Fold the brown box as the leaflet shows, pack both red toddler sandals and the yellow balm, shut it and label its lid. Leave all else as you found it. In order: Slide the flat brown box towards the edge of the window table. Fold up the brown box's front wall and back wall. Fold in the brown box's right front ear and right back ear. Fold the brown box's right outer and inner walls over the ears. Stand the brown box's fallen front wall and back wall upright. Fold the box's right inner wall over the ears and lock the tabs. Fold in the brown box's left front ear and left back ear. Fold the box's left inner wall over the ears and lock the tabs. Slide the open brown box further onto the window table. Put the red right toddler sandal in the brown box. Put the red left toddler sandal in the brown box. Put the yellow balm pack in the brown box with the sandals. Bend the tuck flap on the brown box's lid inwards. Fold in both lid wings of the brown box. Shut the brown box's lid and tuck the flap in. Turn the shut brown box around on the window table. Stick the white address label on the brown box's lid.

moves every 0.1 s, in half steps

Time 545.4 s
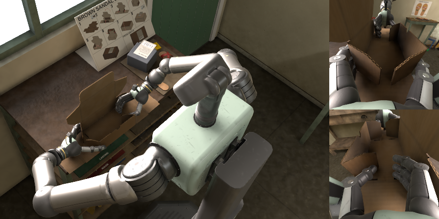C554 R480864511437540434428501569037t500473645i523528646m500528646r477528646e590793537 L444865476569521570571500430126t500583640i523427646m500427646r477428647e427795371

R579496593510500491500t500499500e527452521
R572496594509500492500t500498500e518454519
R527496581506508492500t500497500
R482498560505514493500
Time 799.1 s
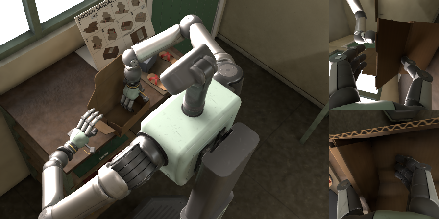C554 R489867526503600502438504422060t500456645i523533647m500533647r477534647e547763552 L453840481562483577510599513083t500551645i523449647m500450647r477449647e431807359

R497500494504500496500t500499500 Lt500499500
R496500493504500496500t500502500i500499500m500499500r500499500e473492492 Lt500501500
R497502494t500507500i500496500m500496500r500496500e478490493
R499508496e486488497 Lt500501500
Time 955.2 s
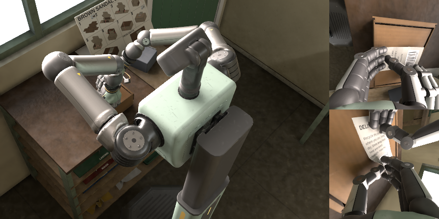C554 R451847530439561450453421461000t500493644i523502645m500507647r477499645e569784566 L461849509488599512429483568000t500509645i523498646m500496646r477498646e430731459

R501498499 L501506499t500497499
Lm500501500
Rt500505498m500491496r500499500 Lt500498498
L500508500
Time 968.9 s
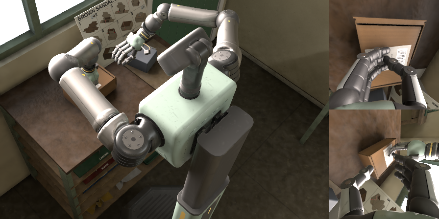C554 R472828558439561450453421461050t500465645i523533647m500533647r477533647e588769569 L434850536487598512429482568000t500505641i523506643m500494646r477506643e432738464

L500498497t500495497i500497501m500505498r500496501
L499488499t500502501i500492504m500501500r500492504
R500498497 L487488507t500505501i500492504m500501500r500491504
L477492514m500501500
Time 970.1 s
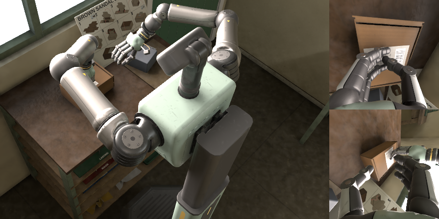C554 R472829559439561450453421461050t500465645i523533647m500533647r477533647e588769569 L429849539488599512429483568000t500505641i523503643m500492648r477503643e434739465

L486508508i500496503r500497503
L496518501t500500499i500501500m500505498r500502500
L500516497t500490494i500505497m500508496r500505497
Lt500487493i500506497m500508497r500506496
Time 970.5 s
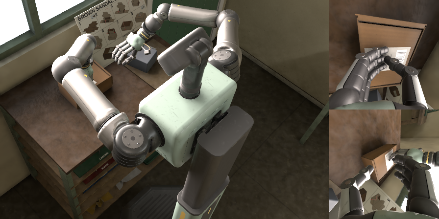C554 R473828558439561450453421461050t500465645i523533647m500533647r477533647e588768569 L427850541487598512429483568000t500508642i523501645m500495645r477502645e434743466

Lt500493497i500501499m500503499r500501499
Lt500501501i500496502m500500501r500495502
Lt500504502i500494503m500498502r500493503
hold
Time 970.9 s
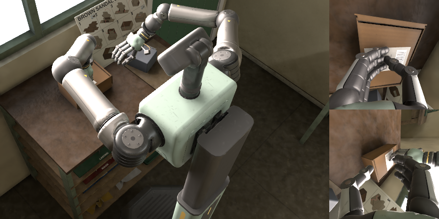C554 R472829558439561450453421461050t500465645i523533647m500533647r477533647e587768569 L427850541488598512429483568000t500508642i523502644m500494645r477502644e434743466

R499500496t500502500i500498500m500498500r500498500 L502510493
R495504486500498500500t500506500i500494500m500495500r500495500 L512510481
R491510473501496499500t500509500i500491500m500491500r500491500 L525510465
R488512464501494499500t500512500i500489500m500489500r500489500 L532508456r500498501
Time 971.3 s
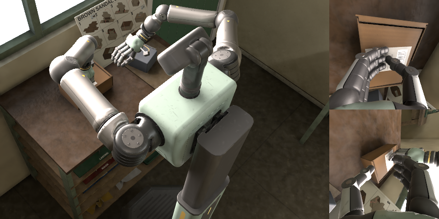C554 R471830556440562449453421460042t500469645i523528647m500529647r477529647e586769569 L429850538487598513429482568000t500511643i523501644m500497645r477500645e432741464

R490512463501494499500t500513500i500488500m500488500r500488500 L534508451
R490512466501496499500t500504499i500498500m500498500r500498500 L534508451
R490512466501496499500t500512496i500493498m500494498r500494498 L535508453
R488512467501496499500t500503500i500497500m500498500r500498500 L534508454t500500499
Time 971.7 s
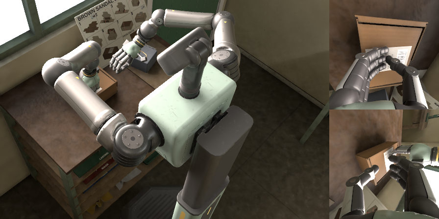C554 R469833548443563448454422457024t500479645i523520647m500520646r477520646e583771569 L436850529487598513429482568000t500511643i523501644m500497645r477500645e427739459

R488512467501496499500t500502500i500498500m500499500r500499500 L532508453
R490512466501494499500t500508498i500495499m500496499r500496499 L532508453
R490512466501494499500t500500501i500499500m500499500r500499500 L535508453
R488512464501496499500t500501500 L535508453t500499500e496494493
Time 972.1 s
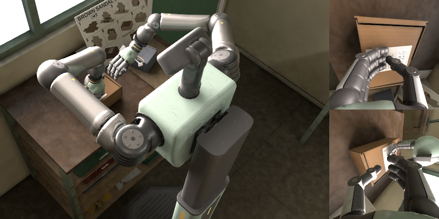C554 R466836542445564446455423455014t500485643i523515646m500517646r477517646e580773569 L443850521487598513429482568000t500512642i523501644m500498645r477500644e425738455

R490512469501496499500t500505498i500496499m500497499r500497499 L531508457497500500500e497494494
R495508480t500498501i500501501m500499501r500499501 L521508469m500494503
Ri500501500 Lt500499500
hold
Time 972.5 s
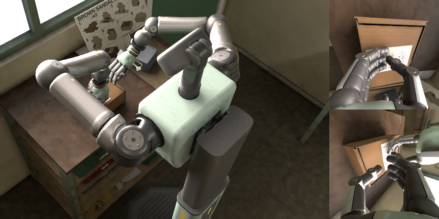C554 R465838537447564445455424454014t500485644i523515647m500516646r477516646e578775569 L447850516487598513429482568000t500513643i523501644m500498645r477500644e424737455

Ri500501500
hold
hold
R500496497
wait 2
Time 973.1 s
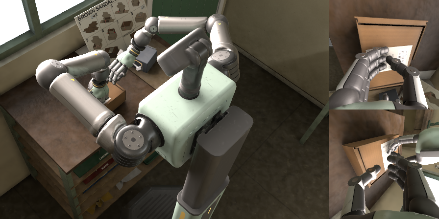C554 R465838538447564445455424454016t500483645i523516646m500516647r477516647e578775569 L447850516487598512429482568000t500513643i523501644m500498645r477500644e424737455

hold
R473524501
R449548501
R460542499
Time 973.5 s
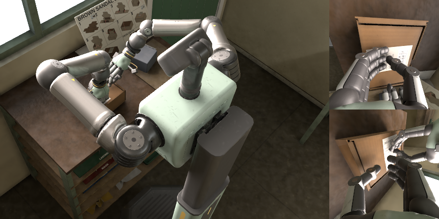C554 R458844538447564445455423454016t500483645i523516646m500516647r477516647e571778569 L447850516487598512429482568000t500513643i523501645m500498644r477500644e424737455

R484522498
R500514497 L502508493
R502512496 Lt500499500m500493503
Lt500503500i500493502m500490503r500494502
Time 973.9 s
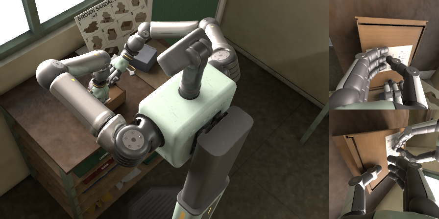C554 R458847538446564445456423454013t500486644i523516646m500516647r477516647e569780568 L447850516487598512429482568000t500513643i523501645m500498644r477500644e424737455

Lt500508501i500486502m500483504r500489502
Rt500495501 Lt500512501i500488501m500479504r500487502
Lt500510501i500482502m500479504r500487502
Rt500494502 Lt500505501i500484503m500480504r500484503
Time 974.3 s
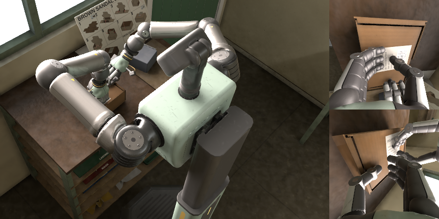C554 R457847538447565445455424453013t500486644i523516646m500516647r477516647e569780568 L447850516487598513429482568014t500523644i523492644m500491644r477493644e424736455

Rt500493502 Li500483503m500481504r500481503
R502506496t500493502 Lt500499500i500483503m500481504r500481503
Rt500492502 L505510490t500498500i500484503m500482504r500482503
L505506490i500485504m500484505r500484504
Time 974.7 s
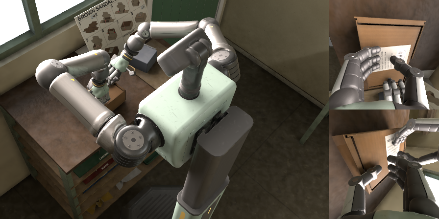C554 R457847538446565446456424453013t500485644i523516646m500516647r477516647e569780568 L447849516487598513429482568021t500523644i523483644m500484644r477483644e424736455

Rt500491502 L505500490i500487504m500486505r500486504
L505496490t500498501
Rt500490503 L503492492i500493503
Rt500490503 L500488494i500497502m500494502r500496502
